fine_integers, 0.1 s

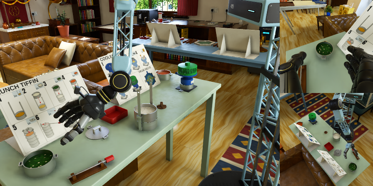R 843 239 148, 78 31 -54, 38 -93 1, 129, tips 0 -77 176, 30 75 178, 0 75 178, -30 75 178. Base. Camera 503 989 627, 6 -91 -41, -100 -5 -4
84337,23926,14776,-25597,-5073,-14029,12931,0,-7745,17610,3034,7467,17817,0,7516,17802,-3034,7460,17802,0,0,0

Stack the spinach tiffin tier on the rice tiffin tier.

88813,26716,12217,-26301,-3592,-14541,12916,0,-7757,17609,3034,7497,17811,0,7547,17792,-3034,7446,17795,1,0,3
